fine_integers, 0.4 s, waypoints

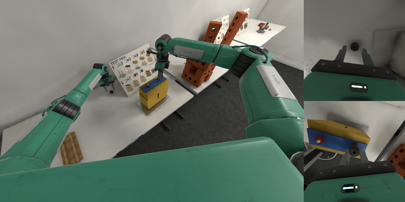R 662 -139 237, 0 1 -100, 87 -49 0, 30. L 774 269 45, 0 0 -100, 38 -93 -1, 50. Base. Camera 130 -10 687, 59 -8 -80, -13 -99 0
66200,-13902,23717,-27090,-15813,-63,3008,77372,26932,4460,-30779,-6031,26,5008,0,0,0

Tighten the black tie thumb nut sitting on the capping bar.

66245,-13867,23766,-31251,-2322,21,2031,77387,26953,4441,-30808,-5896,13,5008,38,-24,-1
